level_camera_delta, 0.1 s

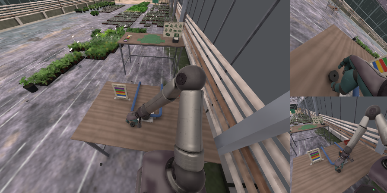R -104 733 358, 0 100 0, -98 0 20, 32, tips 15 15 124, 15 79 125, 7 44 74, -10 40 66, -21 40 59. Base. Camera 778, 0 75 66, 100 0 0

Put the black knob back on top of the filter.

R499513501500500500499t500500500i500500500m499500499r500500500l499500499 B500500500
